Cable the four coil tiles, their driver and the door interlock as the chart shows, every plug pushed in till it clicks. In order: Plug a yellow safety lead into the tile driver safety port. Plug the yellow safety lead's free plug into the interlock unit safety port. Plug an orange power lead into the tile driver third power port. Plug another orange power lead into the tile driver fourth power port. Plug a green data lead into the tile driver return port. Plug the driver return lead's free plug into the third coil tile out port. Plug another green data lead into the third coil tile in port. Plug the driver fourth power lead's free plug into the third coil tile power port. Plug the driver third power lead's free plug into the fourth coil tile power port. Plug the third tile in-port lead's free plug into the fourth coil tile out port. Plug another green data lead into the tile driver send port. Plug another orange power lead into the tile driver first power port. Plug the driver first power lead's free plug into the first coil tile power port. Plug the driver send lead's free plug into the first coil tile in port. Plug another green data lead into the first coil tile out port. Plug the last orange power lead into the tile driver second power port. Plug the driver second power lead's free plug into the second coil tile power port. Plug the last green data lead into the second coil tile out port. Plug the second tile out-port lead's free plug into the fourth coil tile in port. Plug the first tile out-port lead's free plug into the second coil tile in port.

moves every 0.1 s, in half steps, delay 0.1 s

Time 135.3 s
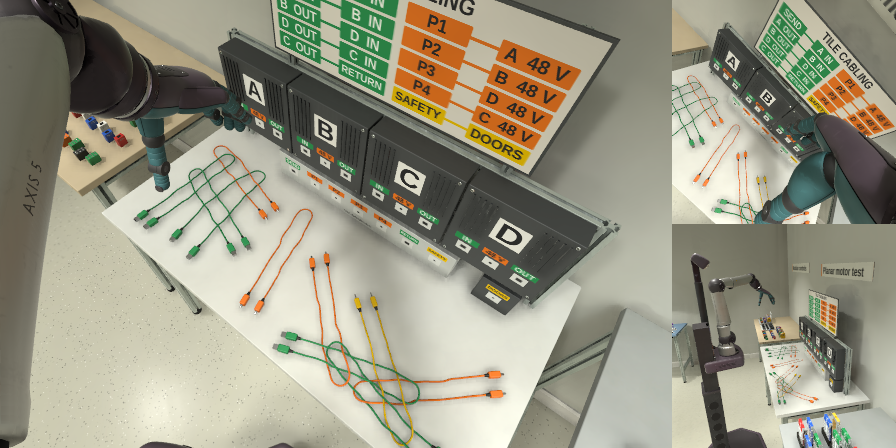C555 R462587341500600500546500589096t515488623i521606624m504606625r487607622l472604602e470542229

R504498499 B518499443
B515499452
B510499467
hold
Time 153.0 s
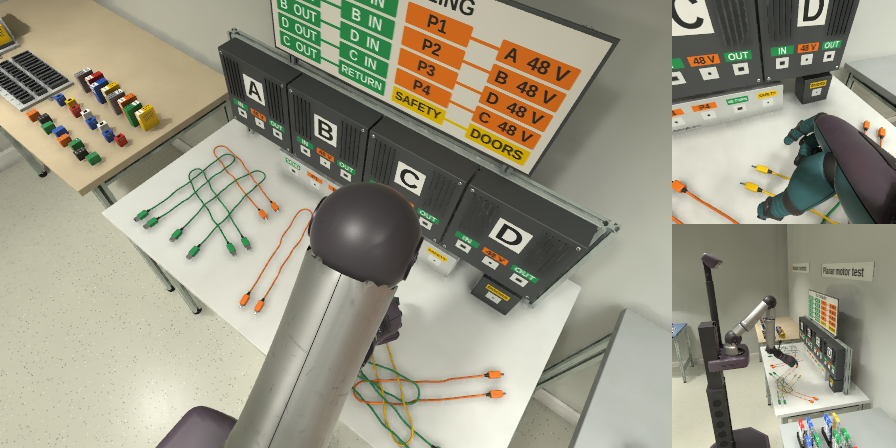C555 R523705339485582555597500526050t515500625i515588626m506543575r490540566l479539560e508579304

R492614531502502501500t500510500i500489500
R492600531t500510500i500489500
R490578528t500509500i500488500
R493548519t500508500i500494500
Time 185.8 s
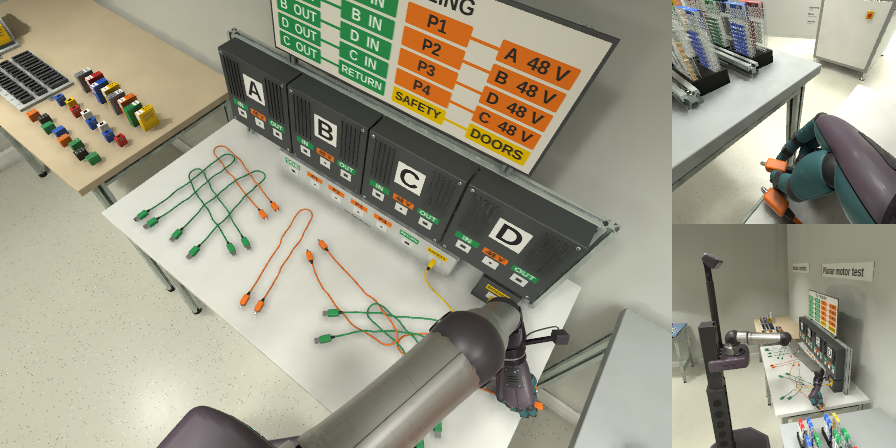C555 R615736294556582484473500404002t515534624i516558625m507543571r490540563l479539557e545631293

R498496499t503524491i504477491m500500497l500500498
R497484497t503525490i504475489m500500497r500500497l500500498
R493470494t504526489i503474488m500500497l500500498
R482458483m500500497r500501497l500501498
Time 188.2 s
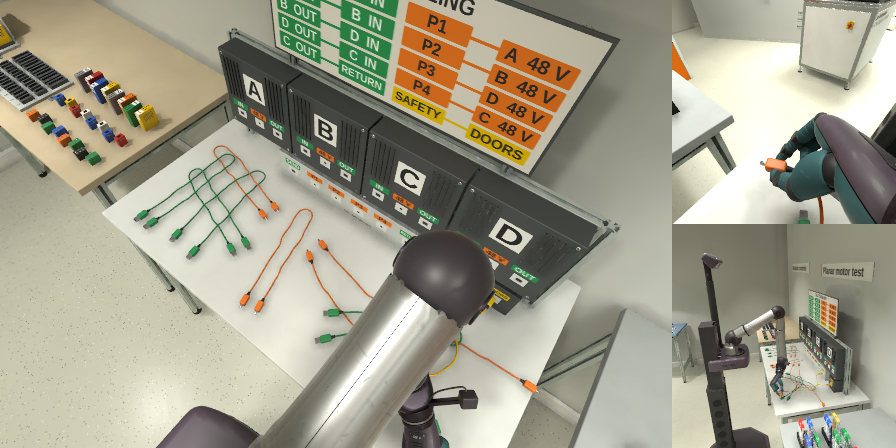C555 R554717262556581484473500404002t516535624i517558626m507545562r490542556l478542551e525589299

R400490524
R399490528
R401492527
R412492526
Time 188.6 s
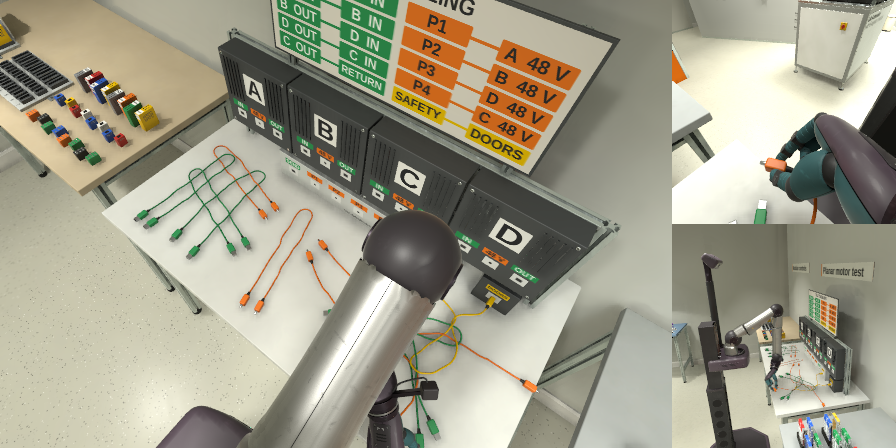C555 R538715266556582484473500404002t516535624i517558626m507545562r490542556l478542551e517587304

R426494519
R451496512
R474498505
hold
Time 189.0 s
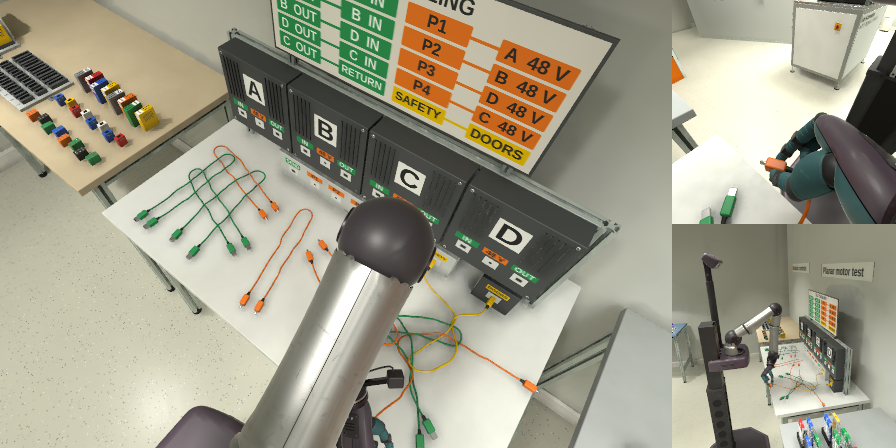C555 R527714269556582484473500404002t517534624i517558626m507545562r490542556l478542551e513587307

hold
hold
hold
hold
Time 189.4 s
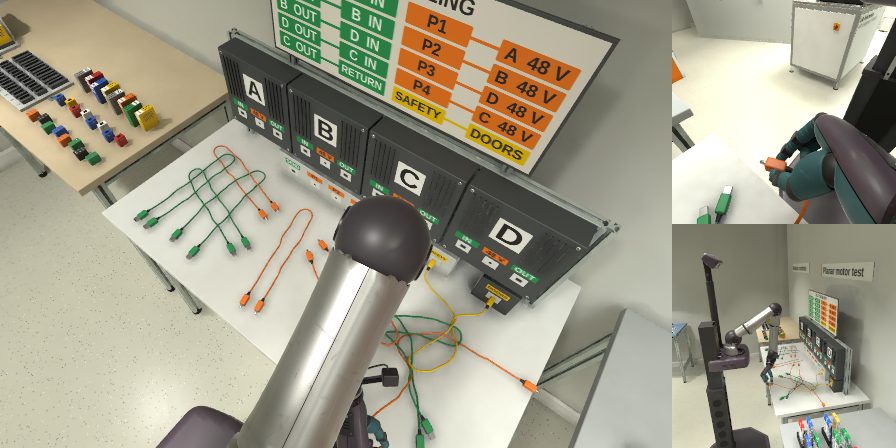C555 R526714269555582484473499404002t517534624i517558626m507545562r490542556l478542551e513587307

R503500497
hold
hold
hold
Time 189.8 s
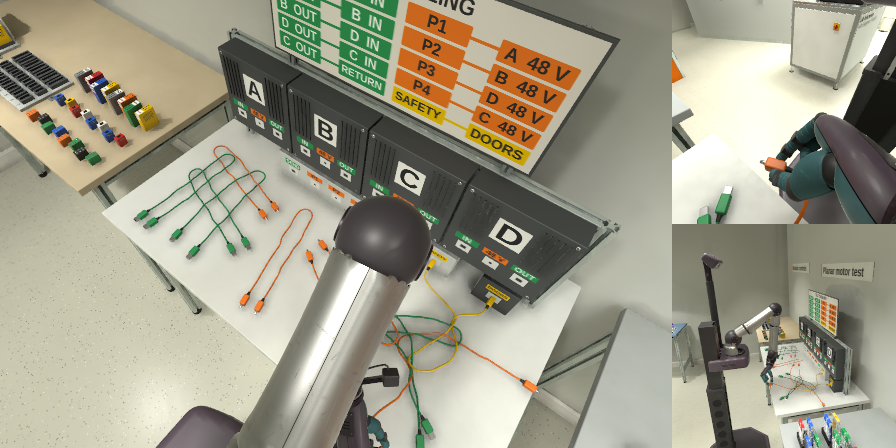C555 R526714269555582484473499404002t517534624i517558626m507545562r490542556l478542551e513587307

hold
hold
hold
hold
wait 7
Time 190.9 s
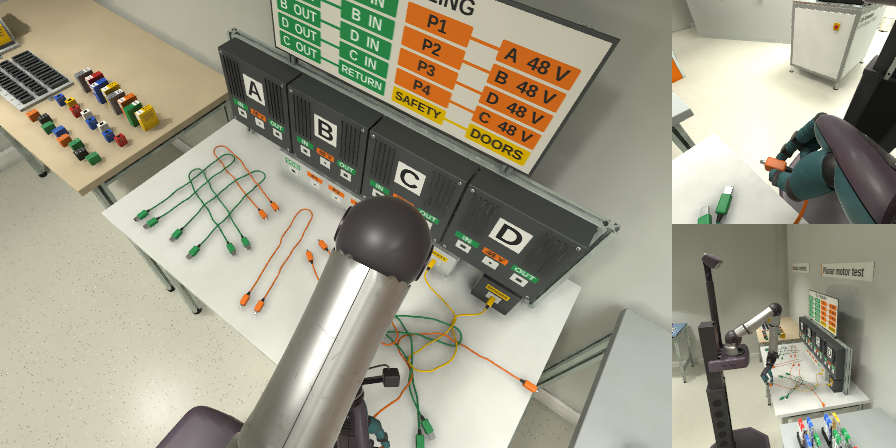C555 R526714269555582484473499404002t517534624i517558626m507545562r490542556l478542551e513587307

hold
hold
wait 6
B500505500
Rt501526490r500501500 B500518500
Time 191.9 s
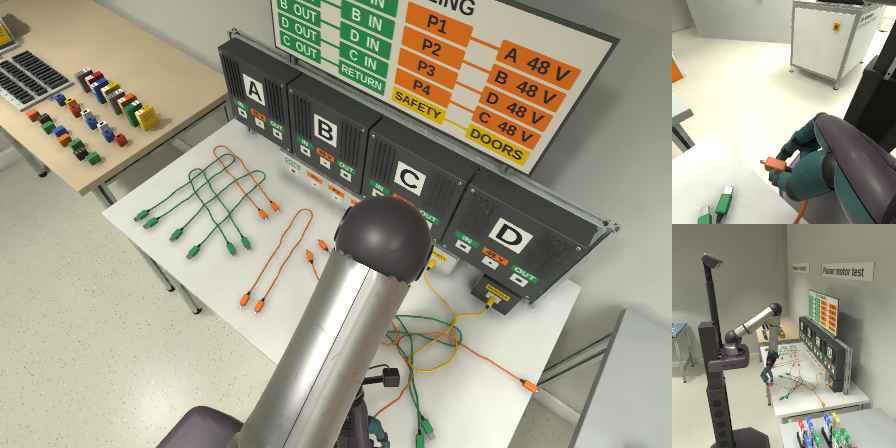C555 R526714269555582484473500404002t517534624i517558626m507545562r490542556l478542551e512587307

B500533500
B501546500
B501554500
B501557500
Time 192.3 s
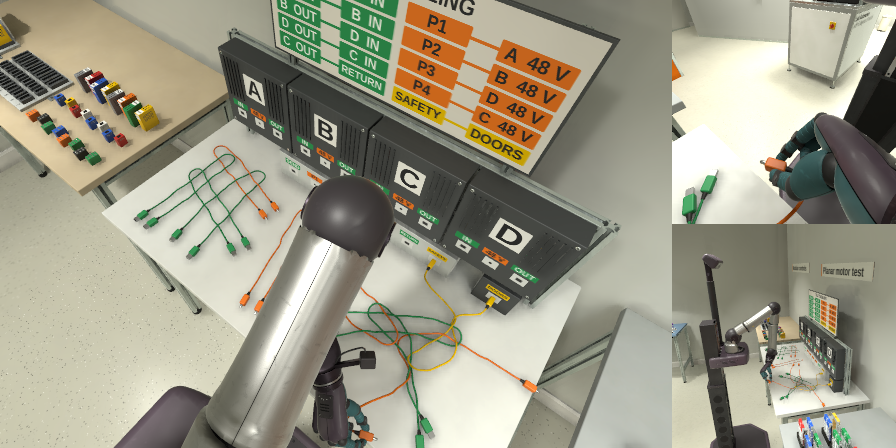C555 R512714280555582484473500404002t517534625i517558626m507545562r490543556l478542551e498587318

B500553500
B500544499
B500531499
B501515500
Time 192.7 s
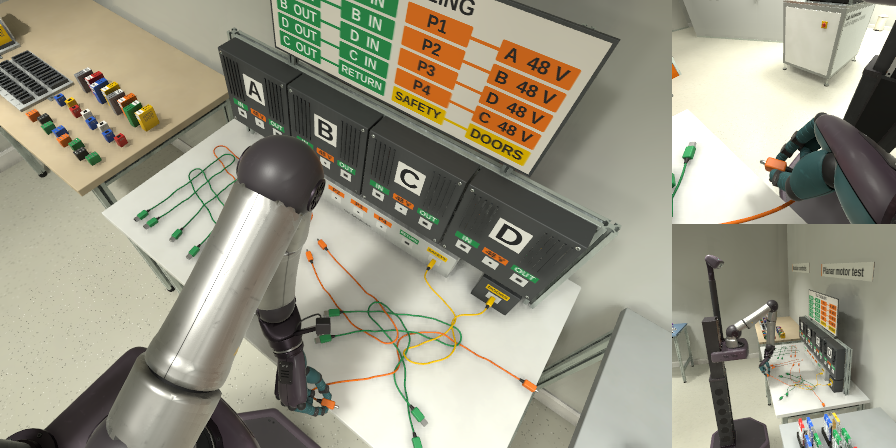C555 R496714292556582484473499404002t516534625i517558626m507545562r490543556l478542551e483587329

R504500495502500501500
hold
hold
R496498501
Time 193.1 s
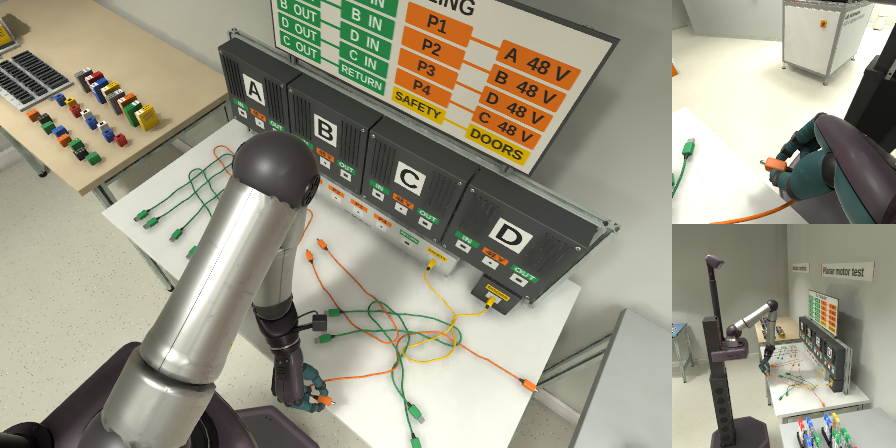C555 R497714292555582484473500404002t516534625i517558626m507545562r490543556l478542551e483587330

hold
hold
hold
hold
hold
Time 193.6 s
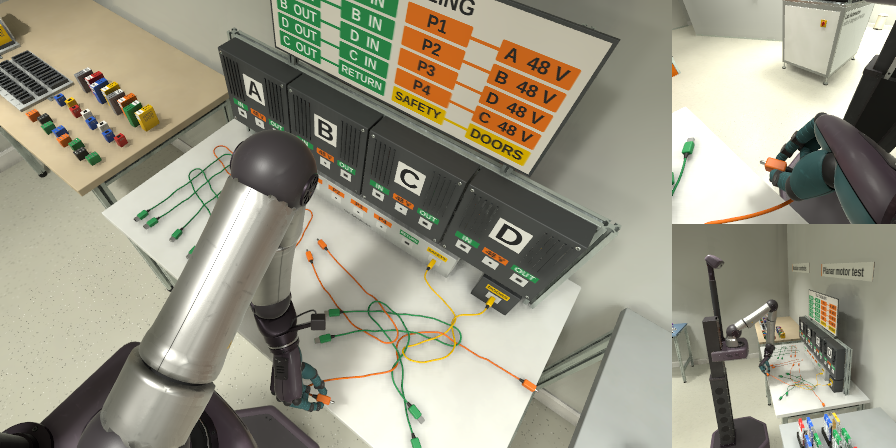C555 R496714293555582485473500404002t516534625i517558626m507545562r490543556l478542551e483587330

hold
hold
hold
hold
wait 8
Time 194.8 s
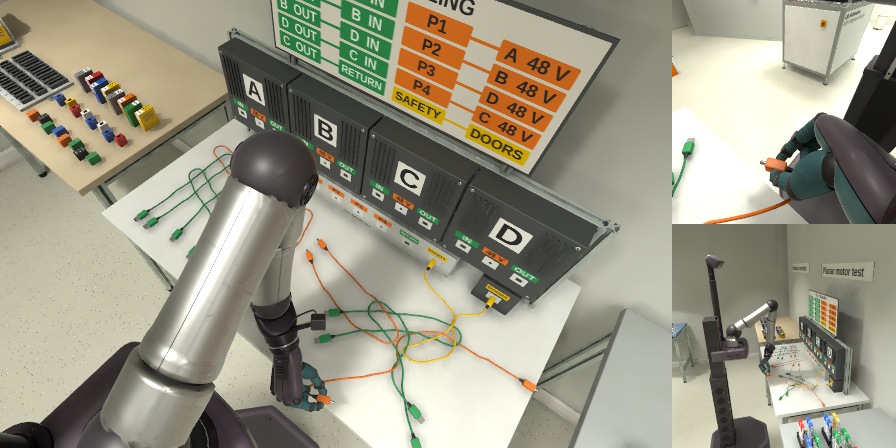C555 R496714293555582485473500404002t516534625i517558626m507545562r490543556l478542551e483587330

hold
hold
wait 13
Rt504526489
hold
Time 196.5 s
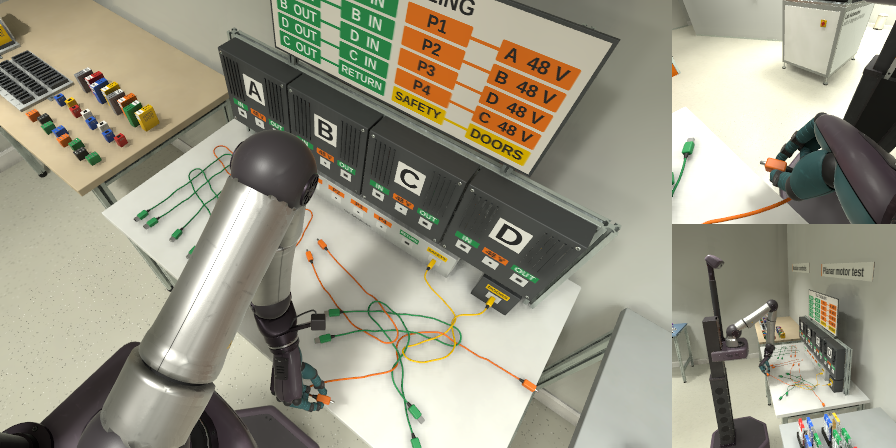C555 R496714293555582485473500404002t516534625i517558626m507545562r490543556l478542551e483587330

hold
hold
hold
hold
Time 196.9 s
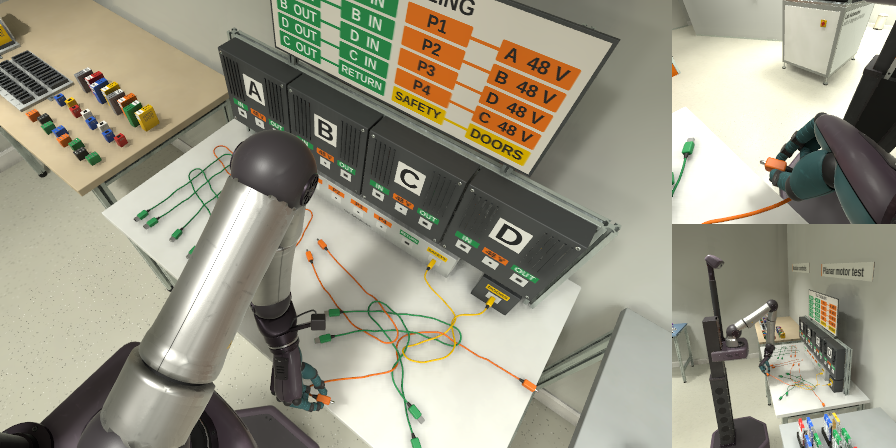C555 R496714293555582485473500404002t517535625i517558626m507545562r490543556l478542551e483587330

hold
hold
hold
hold
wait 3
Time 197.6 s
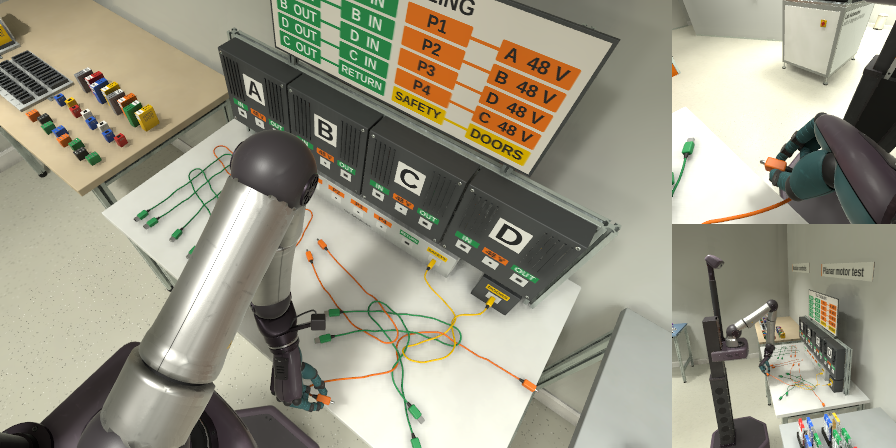C555 R496714293555582485473500404002t517535625i517558626m507545562r490543556l478542551e483587330

hold
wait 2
R497484518
R497468543
R495448573
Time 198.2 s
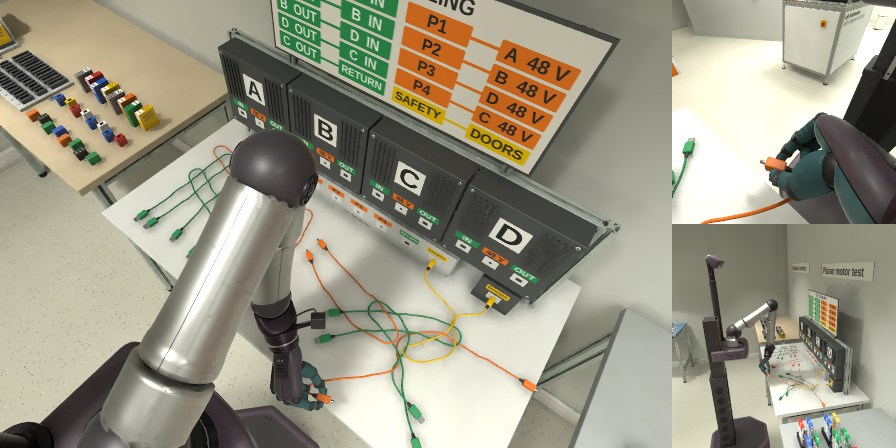C555 R496712295555582485473500404002t517535625i517558626m507545562r490543556l478542551e482585329

R493436593t502525490
R493432608500498500500
R496436615500496500500
R496446619500492500500
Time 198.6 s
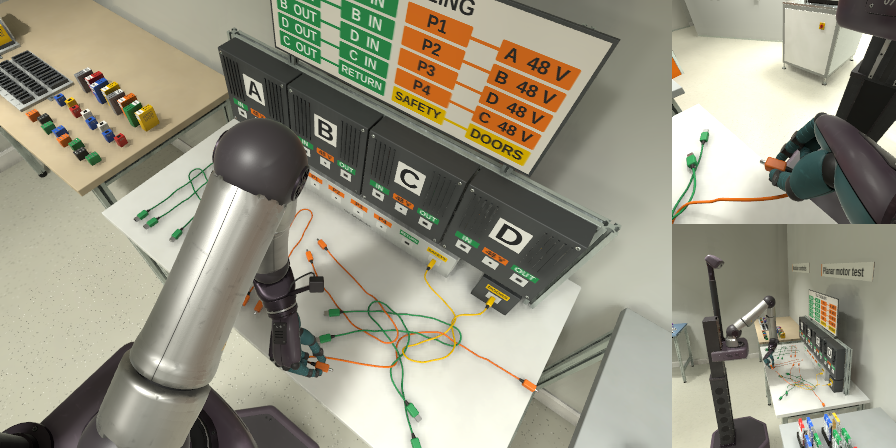C555 R495703311555582485474500403002t517535625i517558626m507545562r490543556l478542551e479578325

R500456622500488500500
R501466625500484500500
R503476625500480500500
R504486621501476498500
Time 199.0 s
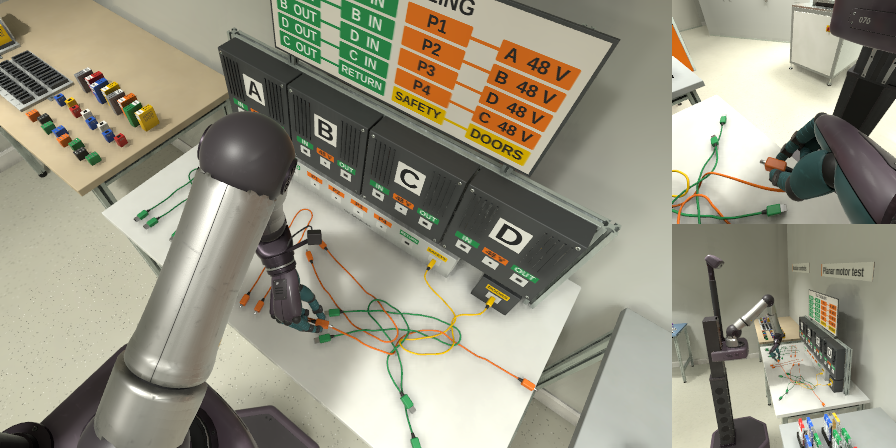C555 R495697331556582489481500402002t517535625i517558626m507545562r490543556l478542551e476578327

R504494615501470498500
R503502609501464498500
R503508602502460501500
R503516594502454501500
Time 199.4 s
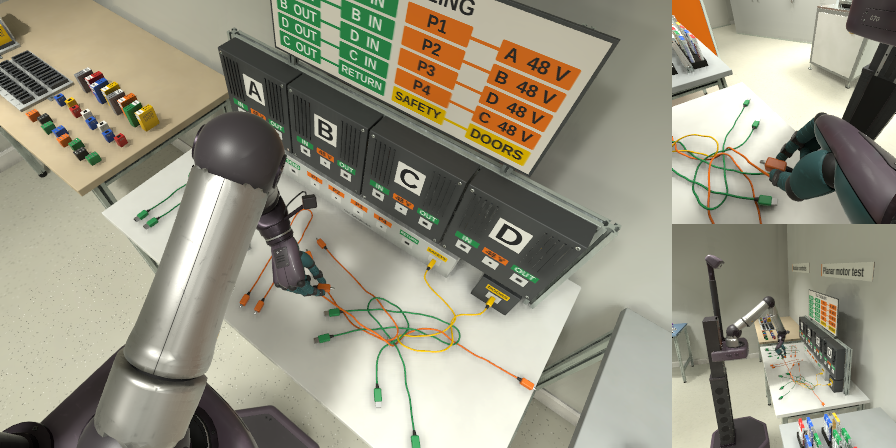C555 R495697350557582499499499400002t517535625i517558626m507545562r490543556l478542551e473583332

R502520590502450501500
R502526585500448500500
R502528583502446499500
R506532583502446499500
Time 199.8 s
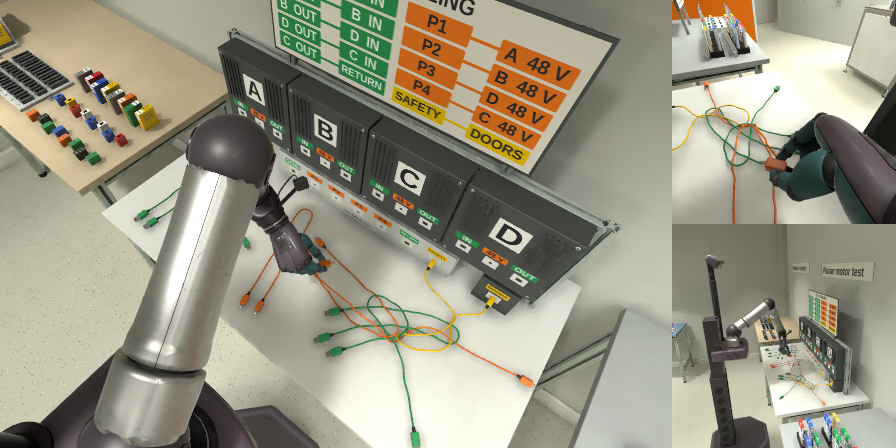C555 R496700365555582514526500403002t516535625i517558626m507545562r490543556l478542551e469587336

R510534584503446497500
R518538586503446497500
R525542590505448495500e479540525
R533548590506448491500
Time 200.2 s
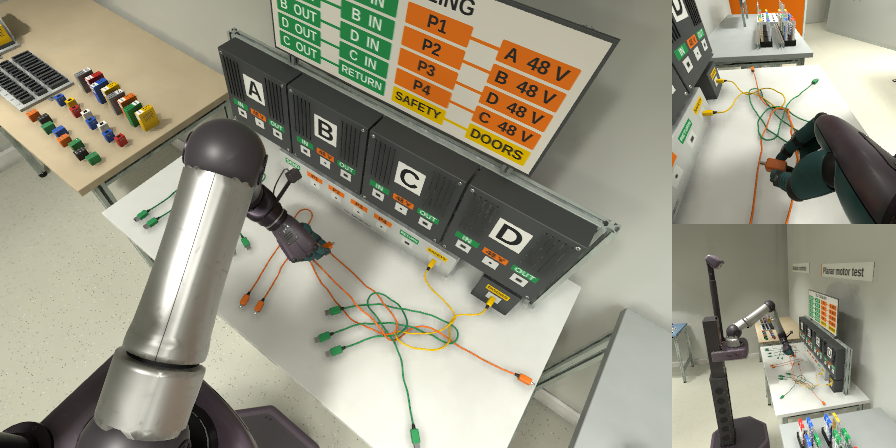C555 R498706379550581531552500415002t515535624i517558626m507545562r490543556l478542551e466593340

R541552594509450490500
R547558592509454490500
R550560590508460492500
R553564585506468493500
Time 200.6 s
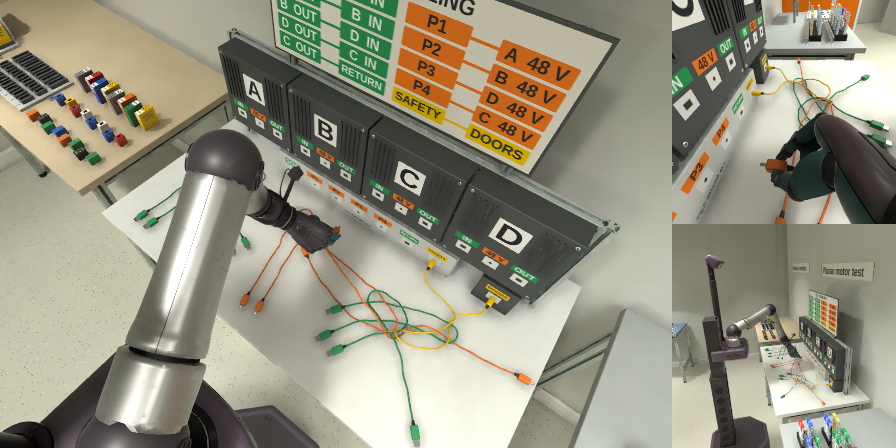C555 R504715395544577546572500431002t514535624i517558626m507545562r490543556l478542551e464602344

R553562579505476495500
R548556567505484497500
R540546552t507525490
R527530530
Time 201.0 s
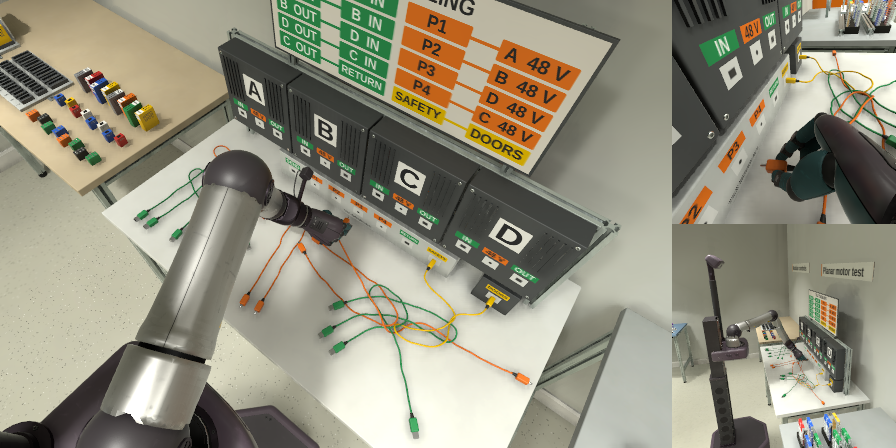C555 R511725407541575552579500439002t514535624i517558626m507545562r490543556l478542551e466615346

hold
hold
hold
hold
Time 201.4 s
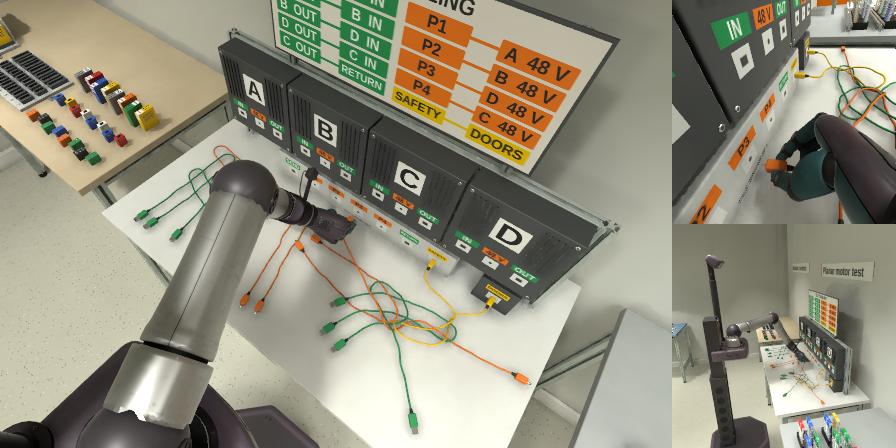C555 R513727409540575553580500439002t514535624i517558626m507545562r490543556l478542551e467618347

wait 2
R503498503500508500500
R508498510500516500500
R511498513499524502500
R511500513499524502500t508525490
